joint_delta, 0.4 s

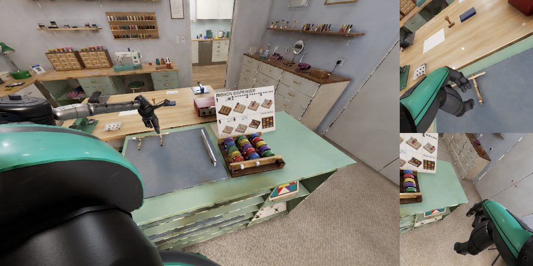R joints -24 129 33 109 98 -51 46, 516 -224 386, -1 0 -100, 100 2 -1, 46, tips 15 5 124, 15 89 126, 7 44 74, -10 40 66, -22 39 60. L joints 24 89 -42 87 64 -55 71, 428 621 113, -2 -19 -98, -49 -86 17, 23, tips 15 -28 124, 23 -66 125, 6 -66 125, -10 -41 66, -21 -39 60. Torso joints 376. Base. Head 36 38. Camera 93 75 597, 61 45 -65, 59 -81 0

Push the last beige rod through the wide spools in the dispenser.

R500500500500500500500501i500501500m500500499l500500500 L455506480367528671322501t500500500i500500500m500500500r500500500l500500500 B500500500
